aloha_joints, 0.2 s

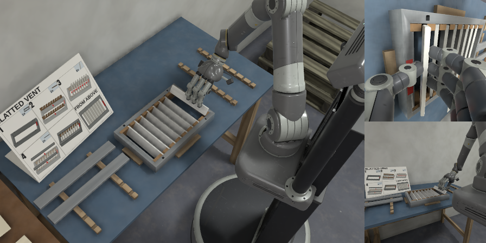R joints 53 33 14 121 18 64 -162, 435 -119 79, 13 65 -75, 20 72 66, 3, tips 0 -14 175, 30 12 177, 0 12 178, -30 12 178. Torso joints 730. Camera 76 880 1392, 22 -54 -81, -89 -46 6
[0.933, 0.583, 0.237, 2.113, 0.316, 1.115, -2.823, 0.02, 0.000, -0.014, 0.175, 0.030, 0.012, 0.177, 0.000, 0.012, 0.178, -0.030, 0.012, 0.178, 0.730]

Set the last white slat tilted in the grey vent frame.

[0.948, 0.580, 0.244, 2.133, 0.346, 1.083, -2.846, 0.00, 0.000, 0.013, 0.160, 0.030, -0.002, 0.171, 0.000, -0.005, 0.171, -0.030, -0.002, 0.171, 0.730]
